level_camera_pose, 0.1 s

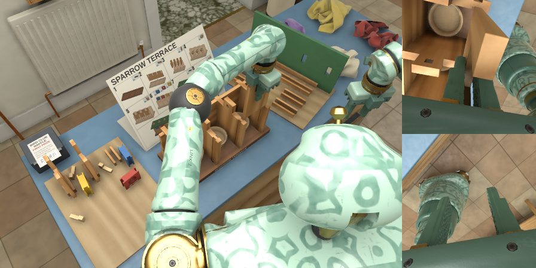R 457 741 564, 0 100 1, 99 0 13, 44. L 171 742 637, 0 100 0, 62 -1 -78, 11. Base. Camera 1005, 0 83 55, 100 0 0
R614685391500600501599500513044 L543685409500600500562499422011 B500500500

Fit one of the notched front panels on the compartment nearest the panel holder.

L542687409500600500562500422000
